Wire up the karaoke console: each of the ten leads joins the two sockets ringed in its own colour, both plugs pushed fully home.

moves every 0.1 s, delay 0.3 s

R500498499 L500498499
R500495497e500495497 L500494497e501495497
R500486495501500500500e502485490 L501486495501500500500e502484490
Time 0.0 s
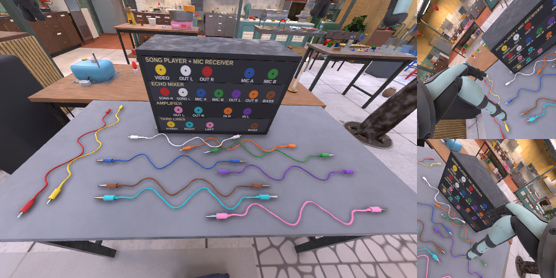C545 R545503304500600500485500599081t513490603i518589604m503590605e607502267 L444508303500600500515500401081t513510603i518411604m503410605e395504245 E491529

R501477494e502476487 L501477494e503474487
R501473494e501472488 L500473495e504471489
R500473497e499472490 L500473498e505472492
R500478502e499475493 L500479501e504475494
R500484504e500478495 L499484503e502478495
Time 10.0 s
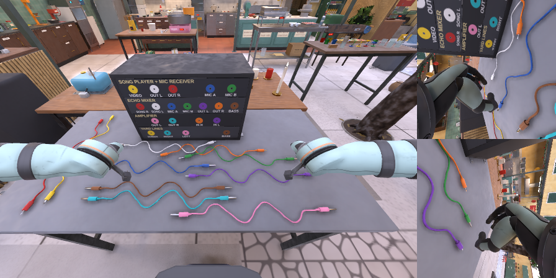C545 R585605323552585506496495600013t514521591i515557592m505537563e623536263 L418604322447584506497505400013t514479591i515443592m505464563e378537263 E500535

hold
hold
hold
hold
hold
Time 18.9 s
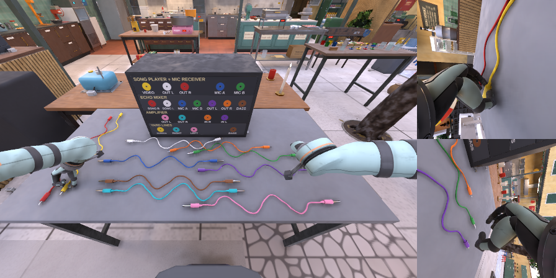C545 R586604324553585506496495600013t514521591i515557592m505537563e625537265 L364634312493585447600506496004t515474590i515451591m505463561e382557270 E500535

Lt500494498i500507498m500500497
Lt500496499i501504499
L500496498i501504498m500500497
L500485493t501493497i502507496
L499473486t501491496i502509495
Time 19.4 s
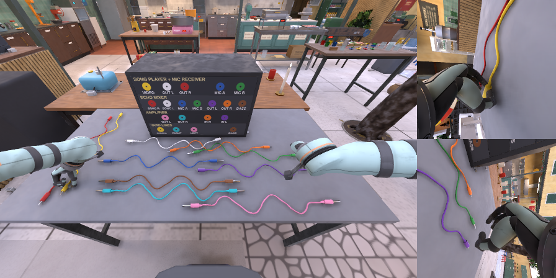C545 R586604324553585506496495600013t514521591i515557592m505537563e625537265 L364634312493585447600506496004t515474590i515452592m505463557e382557270 E500535

L497468476t501490495i501510494m500499498
L495469466499500499500t501488494i501511493
L493477456499502499500t502486493i502513492
L492486448t502484491i503515490
L492490445499502500500t502482490i503516489
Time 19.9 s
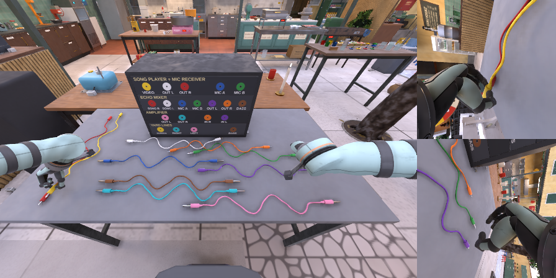C545 R586604324553585506496495600013t514521591i515557592m505537563e625537265 L363623304493585448600506495004t515474590i515452592m505463554e378550263 E500535

L492491445499503500500t502481489i504517487
L492491444500503500500
L492491444500502500500
L492491445499502500500
L492490447499503500500
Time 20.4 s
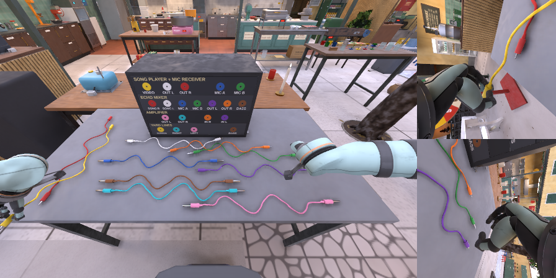C545 R586604324553585506496495600013t514521591i515557592m505537563e625537265 L358616276490585448599505490004t515473590i516452592m505462553e371537240 E500535

L495489453499505500500e512478459
L499487466499508500500
L507485500500512499500
L513484533500515500500
L516484549499516500500t503484492i504516489
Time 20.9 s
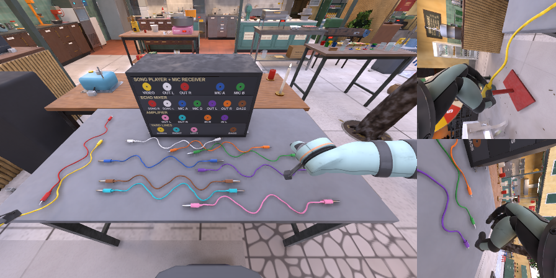C545 R586604324553585506496495600013t514521591i515557592m505537563e625537266 L354612249486585449598506482003t514472590i515452592m505462553e375524216 E500535

L518484551500517500500t502487493i503514491
L518483549500517500500t502485492i503515489
L518483547500517500500t502483491i504517488
L518484548501517500500t503482490i504518487
L518484548501518500500
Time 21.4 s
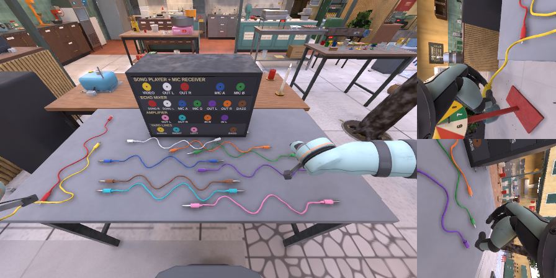C545 R586605324553585506496495600013t514521591i515557592m505537563e625537265 L362603269471584454589505454003t515472590i515452592m505462553e375524218 E500535

L519486545500518500500
L520488540501519500500
L520490533501519500500
L521492525500519500500
L521494520501520500500
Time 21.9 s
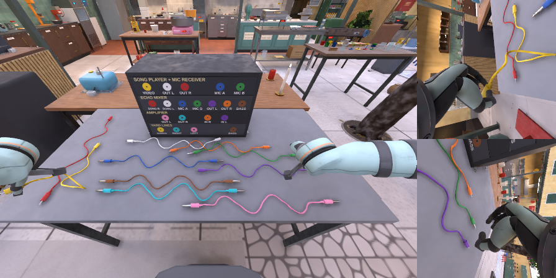C545 R586605324553585506496495600013t514521591i515557592m505537563e625537265 L372596295458584466568505427003t515472590i516452592m505462553e372530231 E500535

L521496516501520499500t502484492i503516489
L521497514500519499500t502483491i504517488
L520497514500519500500t502482490i504518487
L520498514501519500500t502486493i503514490
L521498514501519500500
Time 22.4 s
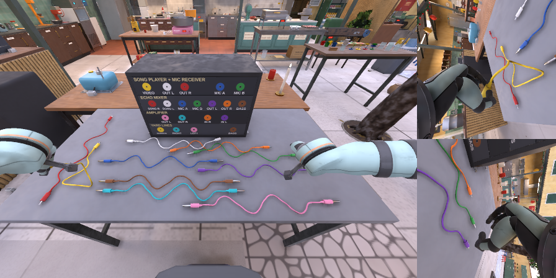C545 R586604324553585506496495600013t514521591i515557592m505537563e625537265 L383593309449584484537505407003t515472590i516452592m505462553e372532236 E500535

L521497514500519500500t503484492i504516489
L520497514500519499500t502486493i503515490
L520497514501519499500t502484492i504516489
L520497514501519500500t502482490i504517487
L520497514500519500500
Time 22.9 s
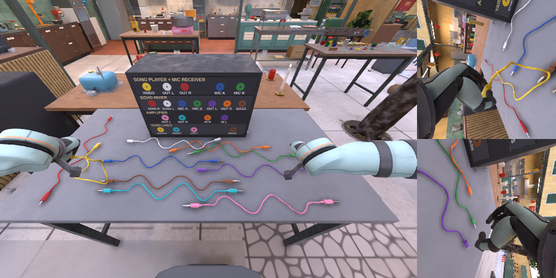C545 R586605324553585506496495600013t514521591i515557592m505537563e625537265 L394592318446584503501504400003t515473590i515452592m505462553e372533238 E500535

L520497514500519499500
L520497514500519499500
L520498515500520500500e502501510
L520501515501520500500
L519503515501519499500
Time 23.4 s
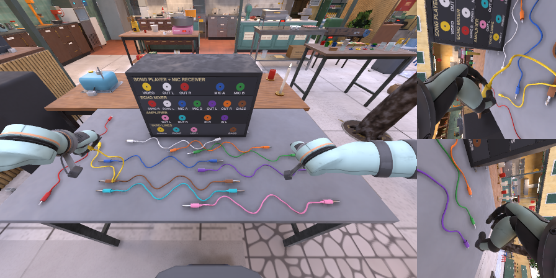C545 R586605324553585506496495600013t514521591i515557592m505537563e625537265 L405591327451585522466505406003t515473590i515452592m505462553e372534241 E500535

L519508515500519499500
L519511516500519500500
L519514516500519500500
L519516516500519500500
L519517517501519500500
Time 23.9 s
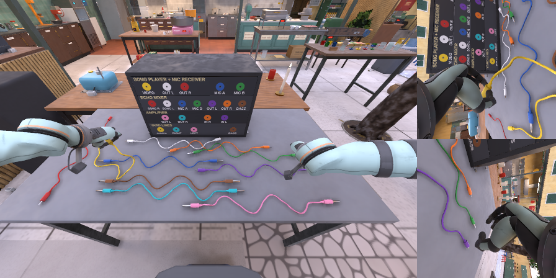C545 R586604324553585506496495600013t514521591i515557592m505537563e625537265 L417594337463585538434505425003t515473590i515452592m505462553e373536247 E500535

L520517517500519499500
L519518516500519500500
L519517517501519500500
L519517517501520500500
L519517518501520501500
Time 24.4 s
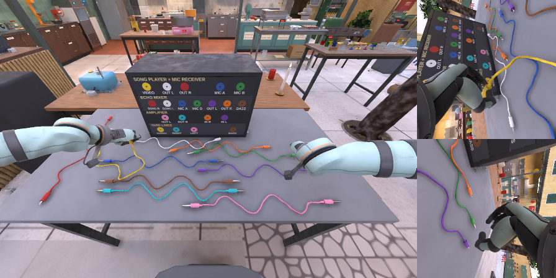C545 R586604324553585506496495600013t514521591i515557592m505537563e625537265 L428604347479585548412505453003t515473590i515452592m505462553e376542258 E500535

L519517518500519501500
L519517518500518500500
L515515522501515499500
L509513527501510499500
L504510527
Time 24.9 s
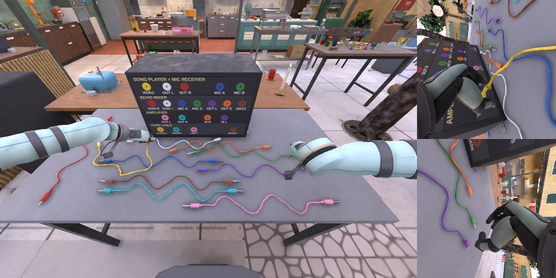C545 R586604324553585506496495600013t514521591i515557592m505537563e625537265 L439615357497585553401504488003t515473590i515452592m505462553e383553271 E500535

L501507523e522511519
L500502513501500501500
L500499504
L500498499t503484492i504516489
Lt502488495i503513492m500499499
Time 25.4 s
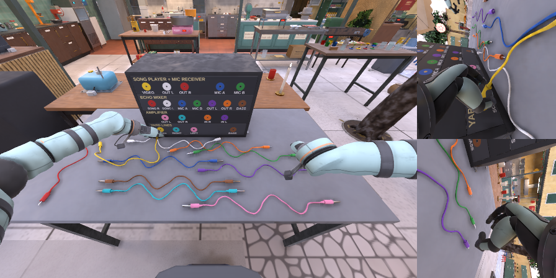C545 R586604324553585506496495600013t514521591i515557592m505537563e625537265 L442622371505585553400506501003t515473590i515452592m505462553e394567282 E500535

Lt501493497i502509495
hold
hold
Lt501492497m500501500
hold
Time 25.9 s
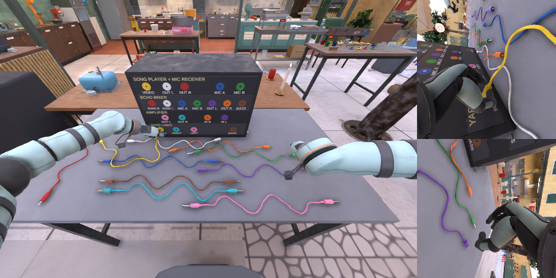C545 R586604324553585506496495600013t514521591i515557592m505537563e625537265 L442622371505584553400505500004t515473590i516452592m505461552e395567283 E500535

L500498499499500500500
L501498501497500500500
L502497502496500500500
L501497502496500500500
L501498502496500500500
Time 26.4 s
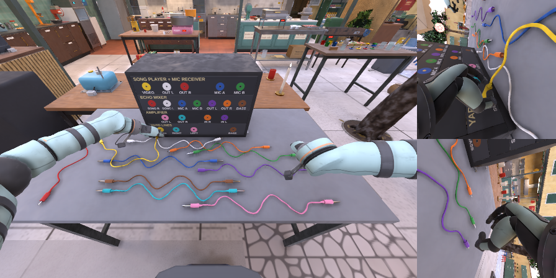C545 R586604324553585506496495600013t514521591i515557592m505537563e625537265 L442622372505585552400505500004t515474590i517453592m505462552e396567283 E500535

L501498502495500500500
L501497502
hold
hold
hold
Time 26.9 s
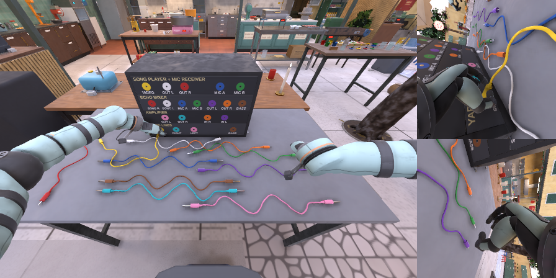C545 R586604324553585506496495600013t514521591i515557592m505537563e625537265 L443621373505589545400505500004t515474590i517453592m505462552e400566287 E500535

L500499498499500500500
hold
L500499500
L500499502
L500498503
L500498503
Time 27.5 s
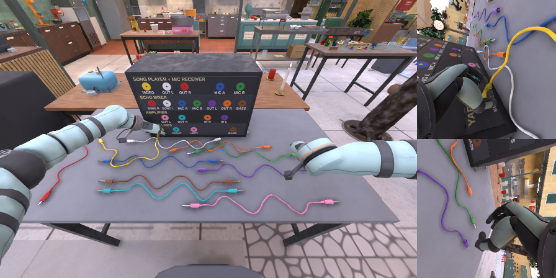C545 R586604324553585506496495600013t514521591i515557592m505537563e625537265 L443622373505590544400505500004t515474590i517453592m505462552e401566288 E500535

L500498502
L500498501e506506502
L500498500
hold
hold
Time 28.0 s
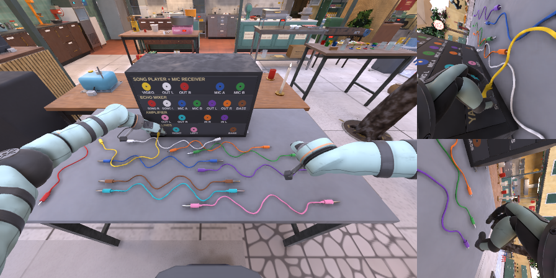C545 R586604324553585506496495600013t514521591i515557592m505537563e625537265 L443622375505590544400505500004t515474590i517453592m505462552e403567289 E500535

L500498501
L500498502t502489495i501510493
L500498502t502488494i501511492m500500501
L500498503t502485493i502514491
L499498504t502483491i503516489
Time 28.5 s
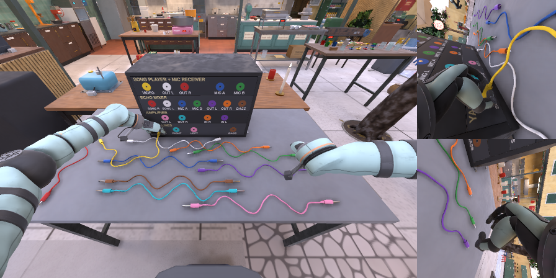C545 R586604324553585506496495600013t514521591i515557592m505537563e625537265 L443622376505590544400505500004t516474590i517453592m505462552e404568289 E500535

L499498504t502481490i503517487
L498498504t502479488i504519485
L498498505t502478487i505521483
L499498506
L499497505
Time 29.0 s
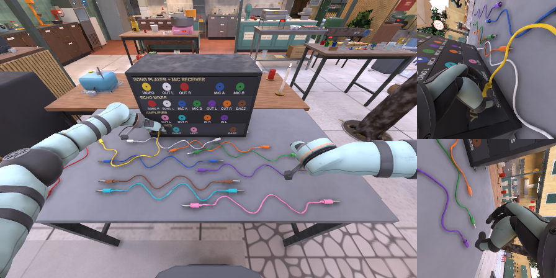C545 R586604324552585507496495600013t514521591i515557592m505537563e624537265 L443622378505590544400505500003t517472590i516452591m505462553e407569291 E500535

L498496506501499500500
L498497507e512504505
L498497508e514504506
L498497508e513500508
L498497508e511499506
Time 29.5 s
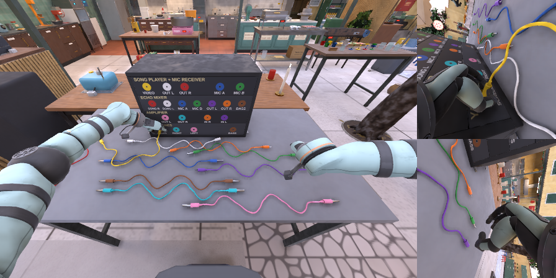C545 R586604324553585507496495600013t514521591i515557592m505537563e624537266 L443622380505590544400505501002t518472589i516452592m505462553e409569293 E500535

hold
hold
hold
L499496501t498489495i502512493
L499496497t499500500i500501500
L500497497t500501500i500499500
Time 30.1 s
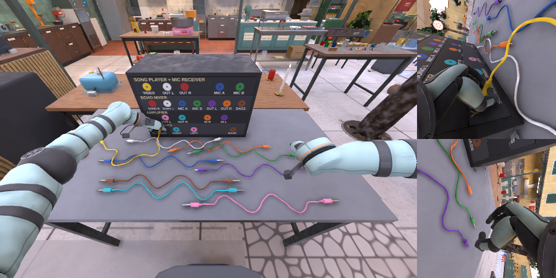C545 R586604325552585507496495600013t514521591i515557592m505537563e624537267 L443622382505590544400505501001t520471588i516452592m505462553e412571295 E500535

Lt500501500i499499500
L500497498t500502500i499499499
Lt500503501i500498499
Lt497508501i499492499m500501503
Lt495507501i499491499m500501506
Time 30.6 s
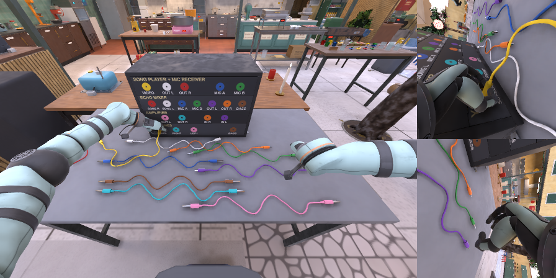C545 R586605324553585506496495600013t514521591i515557592m505537563e625537265 L443622380504589544400505500004t520473589i516450593m505462553e409570291 E500535

Lt496504501i499494500m500502506
Lt497499500i499499500m500500505
L500493496i500501500m500500504
L499483490t499499500
L498477482501498500500
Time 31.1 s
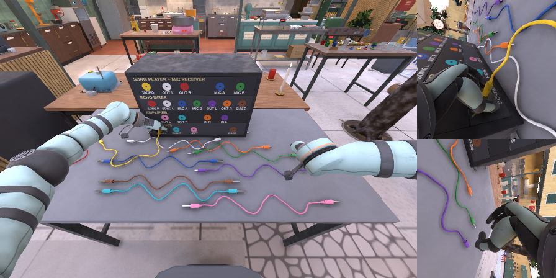C545 R586604324553585506496495600013t514521591i515557592m505537563e625537265 L443621380505590544400505500016t516481590i514441591m505464558e409570291 E500535

L499478472503493501500
L500483464504488501500
L499489460505486501500m500500501e464473469
L498492461505484500500
L497494466504483500500
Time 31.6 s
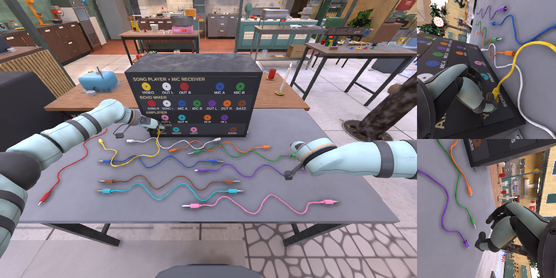C545 R586604324553585506496495600013t514521591i515557592m505537563e625537265 L442614372501589546400504495014t514479590i514442591m505464562e396565284 E500535

L496495472502483500500
L494496478500483499500
L492496483500483499500
L490496484500482500500
L490496485500481500500
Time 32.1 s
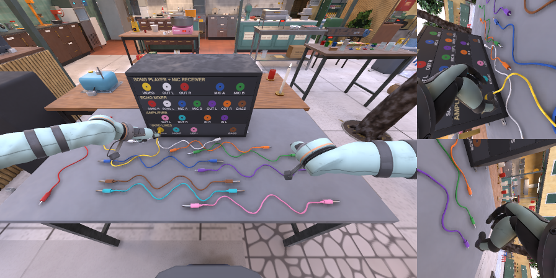C545 R586605324553585506496495600013t514521591i515557592m505537563e625537265 L440610354485585551406504465014t514479590i514442591m505464563e382550270 E500535

L491496485500482500500
L490496484500482500500
L490496484500482500500
L491496485500482500500
L490496485500482500500
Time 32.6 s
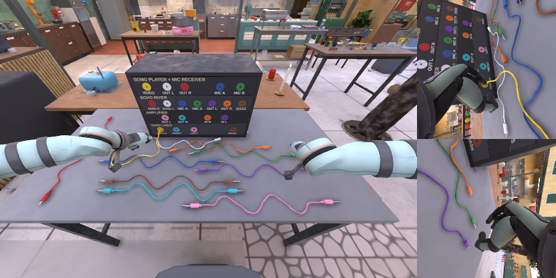C545 R586605324553585506496495600013t514521591i515557592m505537563e625537265 L435608346469584544423505436014t514479590i514442591m505464563e378551264 E500535

L490496484500482500500
L490495484500482500500
L490496485500482500500
L490496485500482500500
L490496485500482500500e503498505
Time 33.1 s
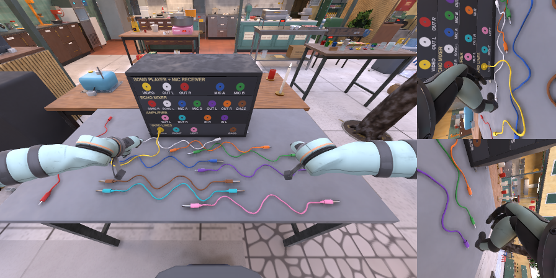C545 R586605324553585506496495600013t514521591i515557592m505537563e625537265 L428607337456585531450505414014t514479590i514442591m505464563e377551262 E500535

L490496485500482501500
L490496486500483501500
L492497488499486500500
L495498492499491500500
L498498496500496500500
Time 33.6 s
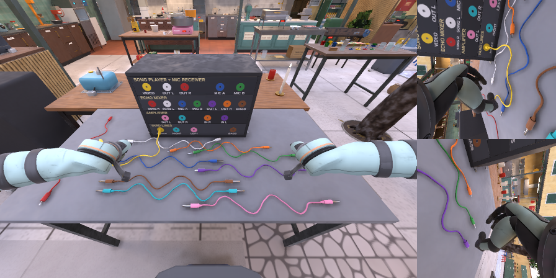C545 R586605324553585506496495600013t514521591i515557592m505537563e625537265 L422606329449584515481506402014t514479590i514442591m505464563e377551263 E500535

hold
hold
hold
B500508500
B500521500
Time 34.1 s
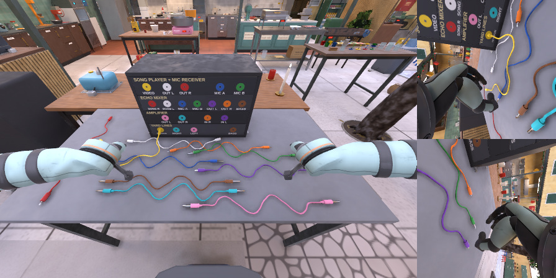C545 R586605324553585506496495600013t514521591i515557592m505537563e625537265 L420605325447585507496505400014t514479590i514442591m505464563e378551264 E500535

B499536499
B499547499
B499553499
B499553499
B499548499
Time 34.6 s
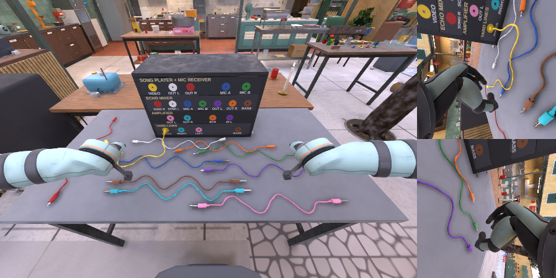C545 R585605324552585506496495600013t514521591i515557592m505537563e624537266 L418605325447584506496505400014t514479590i514442591m505464563e378551263 E500535

L505497499500500501500 B499538500
B499523500
hold
hold
hold
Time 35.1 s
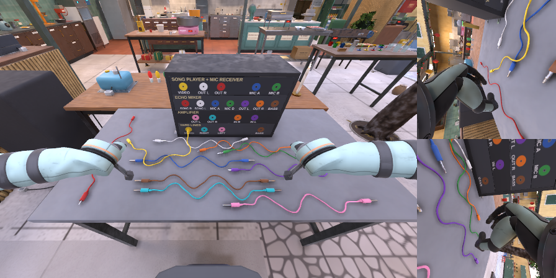C545 R587604324553585506496495600013t514521591i515557592m505537563e628537265 L421606325447585506496505400014t514479590i514442591m505464563e381551264 E500535

hold
hold
hold
hold
hold
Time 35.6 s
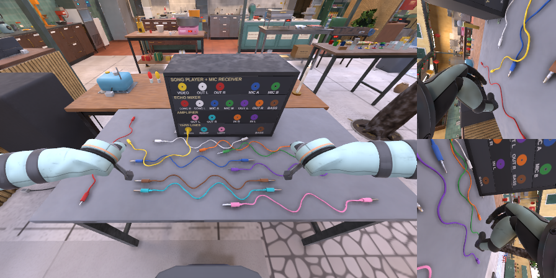C545 R586605324552585506496495600013t514521591i515557592m505537563e624537265 L419605325447584506496505400014t514479590i514442591m505464563e377551264 E500535

hold
hold
R514499493
R529500487
R541501482
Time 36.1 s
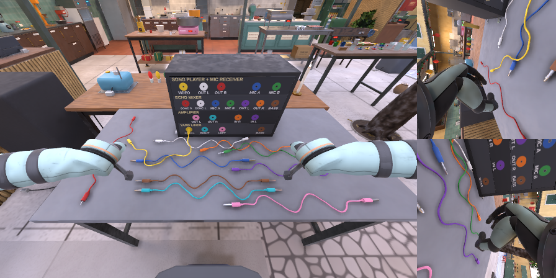C545 R586605324552585506496495600013t514521591i515557592m505537563e624537265 L420605325447584506496505400014t514479590i514442591m505464563e378551264 E500535

R548501479
R550501478
R549501479500501500500
R549501479
R549502479
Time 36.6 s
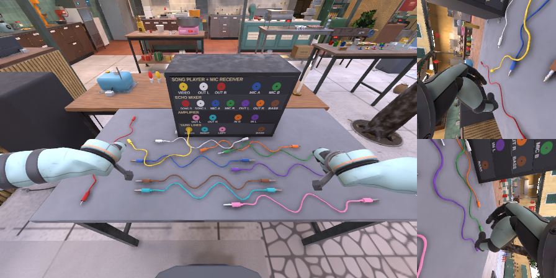C545 R605606316552585507496495600013t514521591i515557592m505537563e632535248 L420605325447584506496505400014t514479590i514442591m505464563e378551264 E500535

R549505479
R547509480
R542520482
R535530484
R527531488
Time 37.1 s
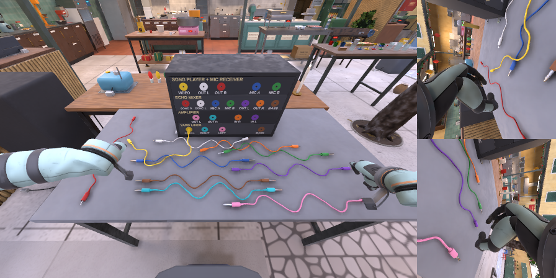C545 R633608305552585506497495600013t514521591i515557592m505537563e634530223 L420605325447584506496505400014t514479590i514442591m505464563e378551264 E500535

R518525492
R509513495
R502503497
hold
hold
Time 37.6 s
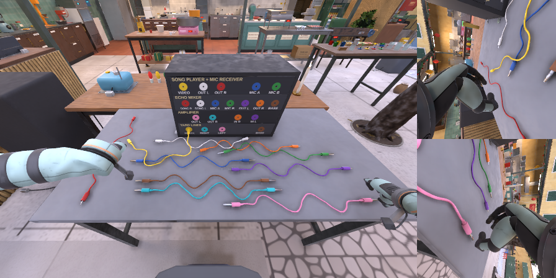C545 R648623298552585506497495600013t514521591i515557592m505537563e634531223 L420605325447584506496505400014t514479590i514442591m505464563e378551264 E500535

hold
hold
R499498500
hold
hold
R499510499
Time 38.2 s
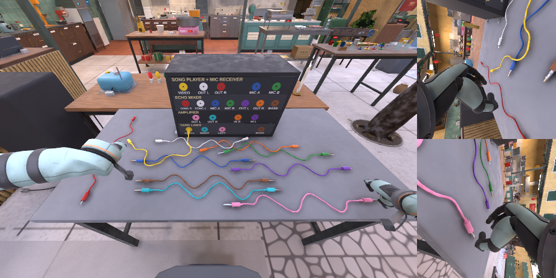C545 R648623298552585506497495600013t514521591i515557592m505537563e634531224 L420605325447584506496505400014t514479590i514442591m505464563e378551264 E500535

R498521500
R499523500
R499519499
R499510498
hold
R499498499
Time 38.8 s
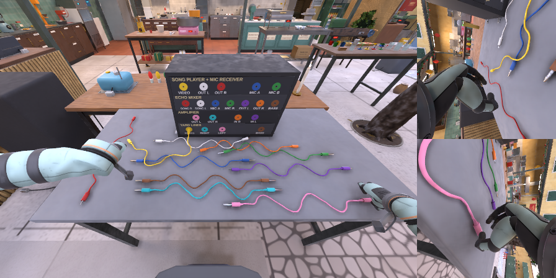C545 R648631299552585506497495600013t514521591i515557592m505537563e635535229 L420605325447584506496505400014t514479590i514442591m505464563e378551264 E500535

Rt500503500i500497500
Rt500505500i500495500
Ri500495500
Ri500495500
Ri501495500
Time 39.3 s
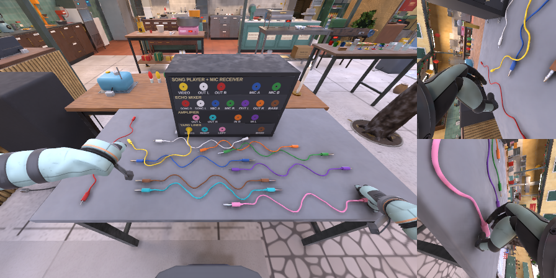C545 R648634299552585506497495600013t514521591i515557592m505537563e635536232 L420605325447584506496505400014t514479590i514442591m505464563e378551264 E500535

Rt501502500i501495500
R500499499i501495500
Rt500500499i500498499
Rt500503497i500496497m500500498
Rt501506496i501494495m500500497
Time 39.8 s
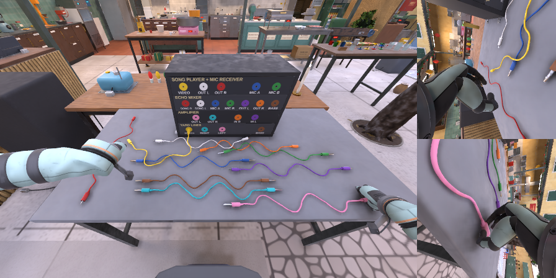C545 R648634299552585506497495600005t514526591i515550592m505537563e635536231 L420605325447584506496505400014t514479590i514442591m505464563e378551264 E500535

hold
Rt501508498i502493497m500500497
Ri501493497m500500497
hold
Ri501492496m500500497
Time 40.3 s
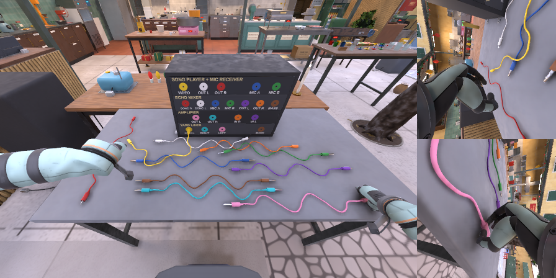C545 R648634299552585506497495600004t515526590i515549591m505537560e635536232 L420605325447584506496505400014t514479590i514442591m505464563e378551264 E500535

hold
R500496499t501509496i502490495m500500497
R500484499t502515492i503485491
R498471500t502519489i503482488m500501498
R489464503500496500500t502520488i504481487
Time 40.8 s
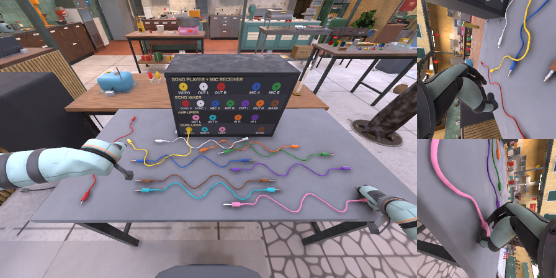C545 R648634299552585506497495600003t515527590i516549592m505537556e635536232 L420605325447584506496505400014t514479590i514442591m505464563e378551264 E500535

R478466508500492500500t502518489i504483488m500501499e498493479
R465478513500488500500t501516492i503485491e499500495
R455490518501485500500t501515492i503486491m500500499
R452496520500483500500t501512494i503488493
R451496521500482500500t501514493i503487492
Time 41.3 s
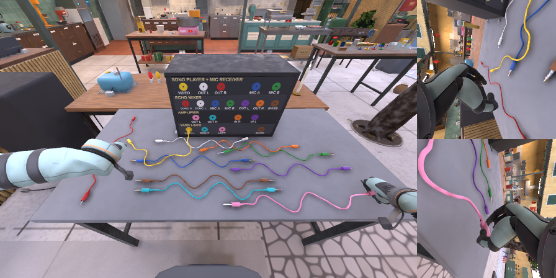C545 R643620301552585509491495599003t515527591i515548592m505538553e634531222 L420605325447584506496505400014t514479590i514442591m505464563e378551264 E500535

R451496519500483500500t501512494i503488493
R451496519501483500500t501511495i503489494
R451496519501482501500t501510495i502490494
R451496519500483501500t501511495i503489494
R451497520500483500500e495505534
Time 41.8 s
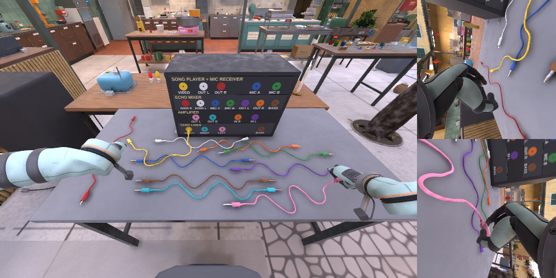C545 R617617312547585524461495592003t515527591i515548592m505538553e634533230 L420605325447584506496505400014t514479590i514442591m505464563e378551264 E500535

R451497520500482500500e492505536
R451496520500483500500e489503538
R451496520500483501500t501512494i503488492
R452497521501483501500
R452500521500483500500t501514493i503487491
